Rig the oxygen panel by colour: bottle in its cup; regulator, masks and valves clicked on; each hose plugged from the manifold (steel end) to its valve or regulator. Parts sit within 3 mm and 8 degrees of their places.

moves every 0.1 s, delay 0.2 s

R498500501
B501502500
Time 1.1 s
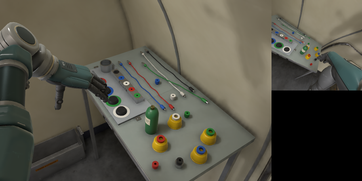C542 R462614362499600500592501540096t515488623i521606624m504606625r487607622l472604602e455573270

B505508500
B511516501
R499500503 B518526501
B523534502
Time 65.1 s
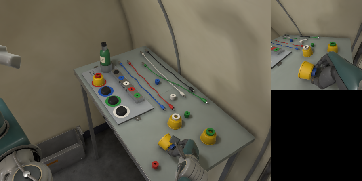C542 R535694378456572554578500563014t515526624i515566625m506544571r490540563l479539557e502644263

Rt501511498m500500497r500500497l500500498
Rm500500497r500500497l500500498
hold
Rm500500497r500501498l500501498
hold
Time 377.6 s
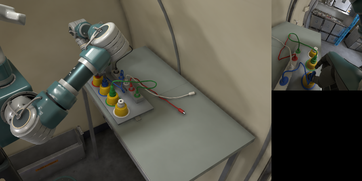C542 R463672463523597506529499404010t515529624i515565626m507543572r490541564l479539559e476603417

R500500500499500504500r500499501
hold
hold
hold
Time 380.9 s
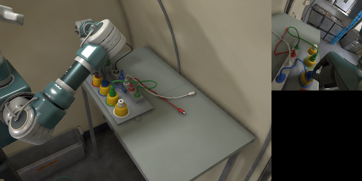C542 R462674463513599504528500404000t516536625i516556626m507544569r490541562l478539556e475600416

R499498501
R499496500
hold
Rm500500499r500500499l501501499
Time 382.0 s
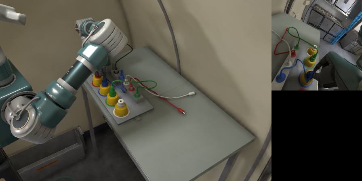C542 R463673463511599503528500404000t515537625i516555626m507544569r490541561l479540555e475600415

hold
hold
hold
Rt501507498i501492498m500500501
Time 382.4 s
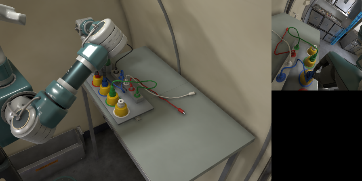C542 R462673464511599503528500404000t515538625i516555626m507544569r490541561l479540555e475600415

R499499499t501500499i500500499m500500503r500500502l500500502
Rt500492499i499509499m499500505r500499503l500500503
R499496500t501490500i499512499m499500505r500499504
R499486500t501490500i499513500
R502477499t501492500i499507500m500500501l500499501
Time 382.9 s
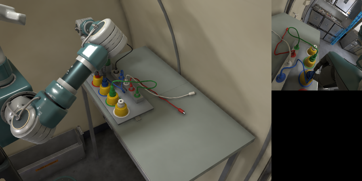C542 R462673463511599503528500404002t514534624i516558625m506543572r491540564l479540557e475600415

R518475498501500496500t501494500i499502500
R537479497502500493500t501497500l500499501e505488484
R551487497504499490500t500501500
R555493497504498489500t500503500
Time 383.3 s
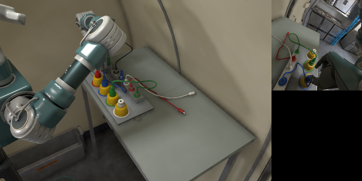C542 R467664463514599504528500404016t515524624i515567625m506544574r491540566l479539559e475596413

R556497497504498489500
R556498497504499489500
R556499497504499489500
R556500497504498488500
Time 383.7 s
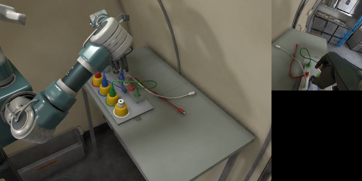C542 R490661462528596510530501405014t515526624i515567625m506543574r491540566l479539559e479594406

R556501497504498488500
R556504497504499488500e509505492
R555509498504499489500
R554515498505498489500
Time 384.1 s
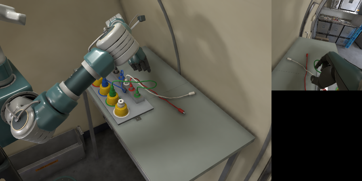C542 R514661460542589515532501405014t516527624i515567625m506543574r491540566l479539559e484595400

R551523498505498489500
R548530498504498488500e519532497
R543537499504498488500e523544497
R540542499505499489500e523549497
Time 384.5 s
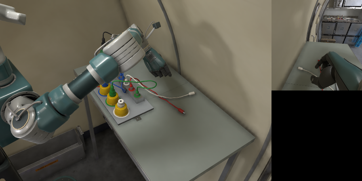C542 R537668458555581521534501406014t516527624i515567625m506543574r491540566l479539559e488600398

R536541500505499490500e518547499
R531538502504499492500e514547500
R524531503e508538504
R518523503
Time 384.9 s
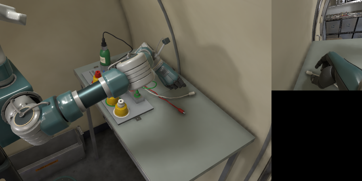C542 R554683458565571525536500407014t516527624i515567625m506543574r491540566l479539559e496617396

R509512503
hold
hold
hold
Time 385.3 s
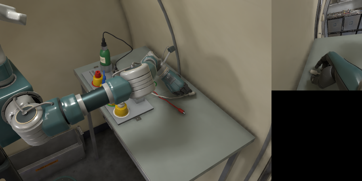C542 R561691459567570526536500407014t516527624i515567625m506543574r491540566l479539559e498628398

hold
hold
R498500500
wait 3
R504504500500501499500
R509509499
R511513498499502500500
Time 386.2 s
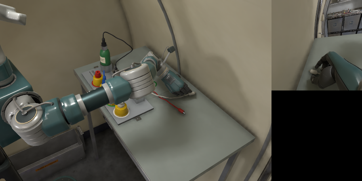C542 R561691459567570526536501407014t516527624i515567625m506543574r491540566l479539559e498628398

R510513497500502500500
R506513498500502500500
R503510499
hold
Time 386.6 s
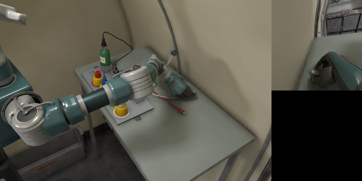C542 R565696458568570524534500406014t516527624i515567625m506543574r491540566l479539559e498632400

hold
R499504500t499502500i500498500
R498505500t499504500i500496500
Ri500496500
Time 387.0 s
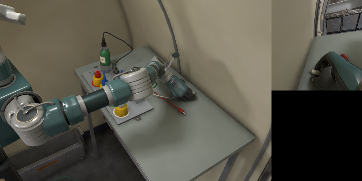C542 R566698458568569524533500406013t516527624i515566625m506543574r491540566l479539559e498634401

R498504501t499505500i500495500
Rt499505500i500495500
Rt499505500i500494500
Rt499505500i500494500
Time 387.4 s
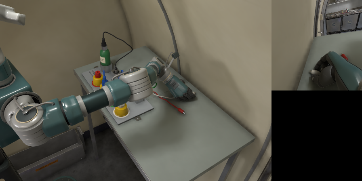C542 R566698457569569523533500406008t516530625i516564626m506543574r491540566l479539559e498634401

R498503501t498505500i500493500
R498500501
R497496500t500511496i502486495m500500499r499500499l500500499
R495491499t502522491i504475489m500500497r500500497l500500498
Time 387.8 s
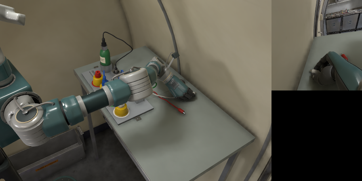C542 R566698457569569523533499405003t516534625i516560627m506543574r491540566l479539559e498634401

R493485497t503527488i505472486l501500497
R492481496t502520492i503482492m500500497r500500497l501501497
R493481496t502515495i501486495m500500497r500500497
R495487498t502514495m500500497r500500497l501500498
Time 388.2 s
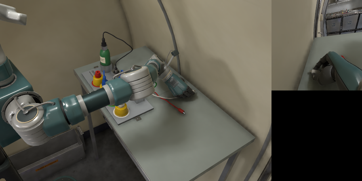C542 R565695457568569524533500406000t515535624i517558626m506543572r490540563l479539557e498632399

Ri500485494m500500497r500500497l500500498
Rm500500497r500500497l500500498
hold
Rt503514495m500500497r500501498l500501498
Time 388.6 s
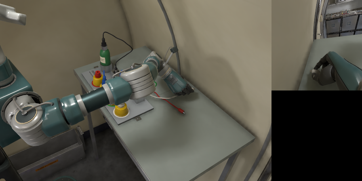C542 R564691456568569524533500406001t515535624i516559626m506544568r491540560l479540554e499628397

hold
Rm500500498l502498501
Rl501498502
Rl501498502
